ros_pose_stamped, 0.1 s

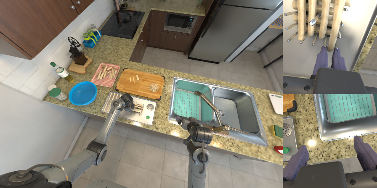R 428 -231 1161, 50 0 -87, 0 -100 0, 94. L 464 185 977, 0 0 -100, -100 1 0, 13. Base. Head 15 63. Camera 221 16 1814, 44 12 -89, 26 -97 0
right_pose: {position: {x: 0.4285, y: -0.2310, z: 1.1614}, orientation: {x: 0.966, y: 0.001, z: 0.258, w: 0.000}}
right_gripper: {position: 0.0940}
left_pose: {position: {x: 0.4636, y: 0.1852, z: 0.9775}, orientation: {x: 0.702, y: -0.712, z: -0.001, w: 0.003}}
left_gripper: {position: 0.0129}
base: {forward: 0.0000, left: 0.0000, turn_left: 0.000}
head: {pan: 0.261, tilt: 1.099}

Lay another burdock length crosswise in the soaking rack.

right_pose: {position: {x: 0.4288, y: -0.2310, z: 1.1615}, orientation: {x: 0.966, y: 0.001, z: 0.259, w: 0.000}}
left_pose: {position: {x: 0.4635, y: 0.1852, z: 0.9535}, orientation: {x: 0.702, y: -0.712, z: 0.001, w: -0.001}}
left_gripper: {position: 0.0179}
base: {forward: 0.0000, left: 0.0001, turn_left: 0.000}
